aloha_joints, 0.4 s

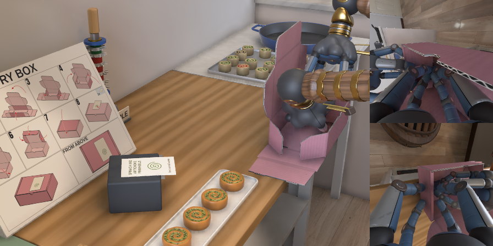R joints -21 -4 29 94 32 -94 -52, 502 -178 66, 0 50 -87, 70 62 35, 49, tips 0 -35 178, 33 0 178, 0 33 178, -35 -1 179. L joints -47 2 30 71 56 -66 -49, 503 -129 31, 1 -80 -59, -71 42 -57, 6, tips 0 13 180, 12 0 180, 0 -13 181, -10 0 179. Torso joints 624. Base. Camera 158 1192 647, 45 -78 -43, -87 -50 -1
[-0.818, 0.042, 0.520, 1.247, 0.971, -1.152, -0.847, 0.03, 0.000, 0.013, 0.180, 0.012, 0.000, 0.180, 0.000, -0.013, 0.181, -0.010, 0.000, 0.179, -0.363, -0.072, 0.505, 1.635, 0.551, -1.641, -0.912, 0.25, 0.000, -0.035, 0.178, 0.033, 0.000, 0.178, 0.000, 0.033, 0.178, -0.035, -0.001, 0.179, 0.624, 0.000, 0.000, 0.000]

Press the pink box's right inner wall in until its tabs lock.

[-0.825, 0.060, 0.509, 1.216, 0.996, -1.129, -0.860, 0.00, 0.000, 0.010, 0.179, 0.010, 0.000, 0.179, 0.000, -0.010, 0.179, -0.010, 0.000, 0.179, -0.303, -0.041, 0.562, 1.575, 0.721, -1.720, -1.012, 0.23, 0.000, -0.034, 0.178, 0.031, 0.000, 0.178, 0.000, 0.032, 0.178, -0.031, 0.000, 0.177, 0.624, 0.000, 0.000, 0.000]
